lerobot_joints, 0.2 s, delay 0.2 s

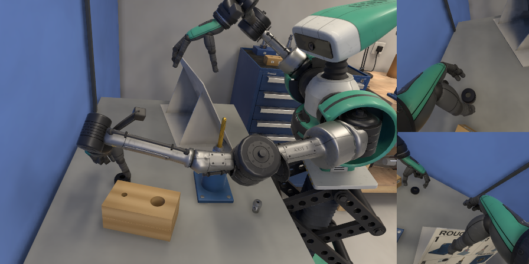R joints 133 15 -81 89 -96 97 -107, 494 52 1151, 0 0 -100, 100 0 0, 96, tips 15 -12 123, 21 106 124, 4 106 125, -13 107 122, -28 104 102. L joints 90 31 -48 35 96 -92 -42, 651 263 919, -30 -24 -92, -64 77 1, 70, tips 15 -4 125, 24 -89 125, 6 -89 125, -10 -40 66, -21 -39 60. Torso joints 177. Base. Camera 438 857 1392, 2 -87 -50, -99 -9 11
{"right_j1.pos": 133.5, "right_j2.pos": 14.6, "right_j3.pos": -81.2, "right_j4.pos": 88.8, "right_j5.pos": -95.7, "right_j6.pos": 97.2, "right_j7.pos": -106.6, "right_grip.pos": 100, "right_thumb_x.pos": 14.9, "right_thumb_y.pos": -12.0, "right_thumb_z.pos": 123.1, "right_index_x.pos": 21.1, "right_index_y.pos": 105.6, "right_index_z.pos": 124.2, "right_middle_x.pos": 3.9, "right_middle_y.pos": 106.3, "right_middle_z.pos": 125.3, "right_ring_x.pos": -12.6, "right_ring_y.pos": 106.7, "right_ring_z.pos": 121.6, "right_little_x.pos": -28.2, "right_little_y.pos": 104.3, "right_little_z.pos": 102.2, "left_j1.pos": 90.0, "left_j2.pos": 31.2, "left_j3.pos": -48.1, "left_j4.pos": 34.8, "left_j5.pos": 95.7, "left_j6.pos": -92.0, "left_j7.pos": -41.7, "left_grip.pos": 73, "left_thumb_x.pos": 14.9, "left_thumb_y.pos": -3.8, "left_thumb_z.pos": 124.7, "left_index_x.pos": 23.8, "left_index_y.pos": -89.2, "left_index_z.pos": 125.3, "left_middle_x.pos": 5.8, "left_middle_y.pos": -88.9, "left_middle_z.pos": 125.2, "left_ring_x.pos": -10.1, "left_ring_y.pos": -40.1, "left_ring_z.pos": 65.8, "left_little_x.pos": -21.3, "left_little_y.pos": -39.4, "left_little_z.pos": 59.7, "t1.pos": 177.1, "forward.pos": 0.0, "left.pos": 0.0, "turn_left.pos": 0.0}

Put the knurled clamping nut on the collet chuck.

{"right_j1.pos": 133.5, "right_j2.pos": 14.6, "right_j3.pos": -81.2, "right_j4.pos": 88.7, "right_j5.pos": -95.7, "right_j6.pos": 97.2, "right_j7.pos": -106.6, "right_grip.pos": 100, "right_thumb_x.pos": 14.9, "right_thumb_y.pos": -12.0, "right_thumb_z.pos": 123.1, "right_index_x.pos": 21.1, "right_index_y.pos": 105.6, "right_index_z.pos": 124.3, "right_middle_x.pos": 3.9, "right_middle_y.pos": 106.3, "right_middle_z.pos": 125.3, "right_ring_x.pos": -12.6, "right_ring_y.pos": 106.7, "right_ring_z.pos": 121.6, "right_little_x.pos": -28.2, "right_little_y.pos": 104.3, "right_little_z.pos": 102.2, "left_j1.pos": 87.7, "left_j2.pos": 31.3, "left_j3.pos": -47.7, "left_j4.pos": 35.5, "left_j5.pos": 95.5, "left_j6.pos": -90.2, "left_j7.pos": -42.7, "left_grip.pos": 64, "left_thumb_x.pos": 14.9, "left_thumb_y.pos": -7.7, "left_thumb_z.pos": 124.7, "left_index_x.pos": 23.8, "left_index_y.pos": -83.9, "left_index_z.pos": 125.3, "left_middle_x.pos": 5.8, "left_middle_y.pos": -83.9, "left_middle_z.pos": 125.2, "left_ring_x.pos": -10.2, "left_ring_y.pos": -40.1, "left_ring_z.pos": 66.0, "left_little_x.pos": -21.7, "left_little_y.pos": -39.4, "left_little_z.pos": 59.1, "t1.pos": 177.1, "forward.pos": 0.0, "left.pos": 0.0, "turn_left.pos": 0.0}
